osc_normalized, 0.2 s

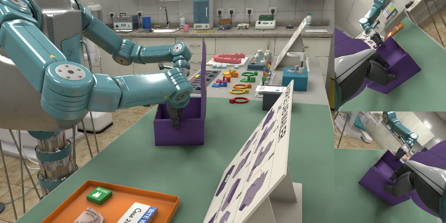R 453 -117 913, 1 22 -97, 7 97 22, 0, tips 16 38 122, 16 58 124, 6 44 66. L 463 113 902, 0 -21 -98, 0 98 -21, 0, tips 16 -35 123, 17 -53 125, 7 -45 63. Base. Camera 468 -1057 1300, -4 94 -34, 100 3 -5

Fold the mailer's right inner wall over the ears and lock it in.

[-0.001, -0.006, -0.042, 0.000, 0.000, 0.000, 1.00, 0.001, 0.016, -0.007, 0.005, -0.020, -0.012, 0.001, 0.006, -0.006, 0.000, 0.000, 0.000, 0.000, 0.000, 0.000, 1.00, 0.000, 0.000, 0.000, 0.000, 0.000, 0.000, 0.000, 0.000, 0.000, 0.000, 0.000, 0.000]
